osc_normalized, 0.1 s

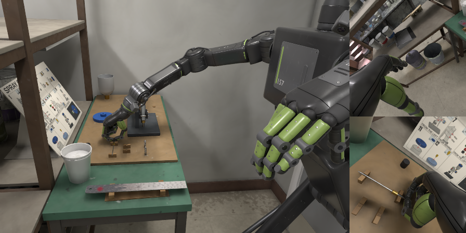R 623 -284 20, 0 7 -100, 100 -3 -1, 0, tips 18 39 106, 20 52 108, 6 45 62, -10 42 56, -22 41 51. L 334 386 351, 0 0 -100, -100 0 0, 96, tips 15 12 123, 21 -106 124, 4 -106 125, -13 -107 122, -28 -104 102. Base. Camera 559 648 534, -17 -90 -40, -98 17 4

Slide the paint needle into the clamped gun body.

[-0.002, 0.001, 0.061, 0.012, 0.007, -0.014, 1.00, 0.000, 0.000, 0.000, 0.000, 0.000, 0.000, 0.000, 0.000, 0.000, 0.000, 0.000, 0.000, 0.000, 0.000, 0.000, 0.000, 0.000, 0.000, 0.000, 0.000, 0.000, -1.00, 0.000, 0.000, 0.000, 0.000, 0.000, 0.000, 0.000, 0.000, 0.000, 0.000, 0.000, 0.000, 0.000, 0.000, 0.000, 0.000, 0.000, 0.000]
